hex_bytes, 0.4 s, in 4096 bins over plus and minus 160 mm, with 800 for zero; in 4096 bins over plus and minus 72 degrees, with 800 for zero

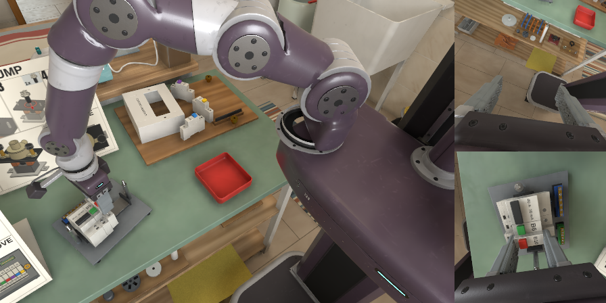R -269 603 359, 1 100 0, -81 1 59, 44. L 197 459 -80, -43 77 47, 68 -6 73, 94. Base. Camera 1489, 4 75 66, 100 -5 0

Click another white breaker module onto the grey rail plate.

8047FE87E800800800A2E800800800800800800000800800800
